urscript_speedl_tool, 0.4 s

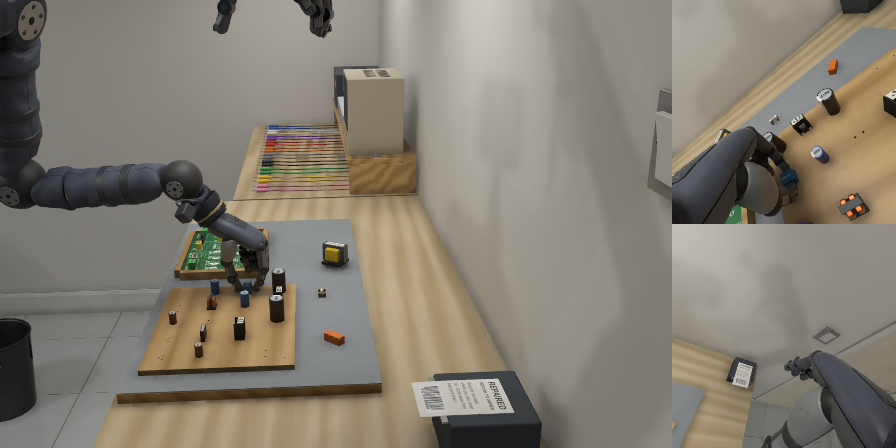R -72 57 814, 0 100 0, 96 0 -27, 96, tips 15 -12 123, 21 106 124, 4 106 125, -13 107 122, -28 104 102. L -171 543 1195, 0 100 0, -100 0 -5, 7, tips 15 -31 124, 15 -63 125, 6 -44 74, -10 -40 66, -21 -39 59. Camera 585, -1 34 94, 100 2 0

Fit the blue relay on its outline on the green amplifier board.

speedl(in_tool([0.000, 0.000, 0.000, 0.00, 0.00, 0.00]), a=5) # right
rq_move(0) # right
set_thumb([0.000, 0.000, 0.000]) # right
set_index([0.000, 0.000, 0.000]) # right
set_middle([0.000, 0.000, 0.000]) # right
set_ring([0.000, 0.000, 0.000]) # right
set_little([0.000, 0.000, 0.000]) # right
speedl(in_tool([0.000, 0.000, -0.008, 0.00, 0.00, 0.00]), a=5) # left
rq_move(255) # left
set_thumb([0.001, -0.009, -0.003]) # left
set_index([0.001, 0.011, -0.003]) # left
set_middle([0.000, 0.000, -0.003]) # left
set_ring([0.000, 0.000, 0.000]) # left
set_little([0.000, 0.000, -0.003]) # left
